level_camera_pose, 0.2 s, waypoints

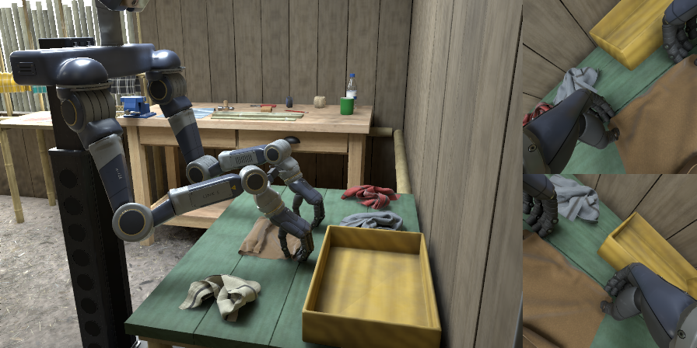R 73 563 1067, -6 100 6, 99 7 -12, 17, tips 15 31 125, 21 62 126, 4 63 126, -12 64 122, -28 67 109. L 123 564 1254, -8 100 -2, -92 -7 39, 22, tips 15 -28 124, 21 -66 125, 4 -64 125, -12 -63 122, -28 -66 109. Base. Camera 580, -1 30 95, 100 2 0
R518641517494600506599507488017t500500500i500500500m500500500r500500500l500500500 L531641563492600498408493539022t500500500i500500500m500500500r500500500l500500500 B500500500

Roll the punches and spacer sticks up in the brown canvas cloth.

R518641517494600506599507488006t500505500i500493500m500494500r500494500l500495500 L531641564492600498408493539015t500498500i500503500m500505500r500506500l500505500
